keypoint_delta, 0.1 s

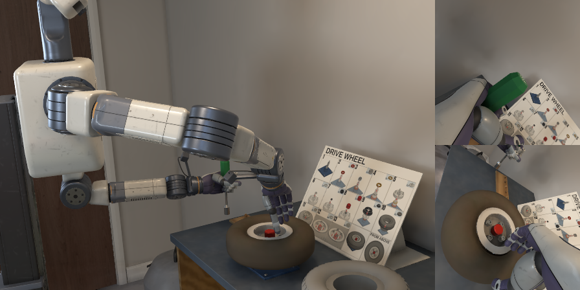R 127 556 1353, 16 98 -10, 9 8 99, 60, tips 15 9 124, 21 84 125, 4 84 125, -12 85 122, -27 87 110. L 50 542 1717, 91 3 -41, -40 -5 -91, 14, tips 15 -6 124, 20 -36 71, 6 -35 69, -9 -34 63, -20 -36 56. Base. Camera 1562, -1 24 97, 100 6 0

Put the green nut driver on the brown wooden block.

R500505500500499500500499500t501499500m500500500l500500500 L491525521503500506504500515t500500500i500498496m500497495r500496496l500500500 B500500500
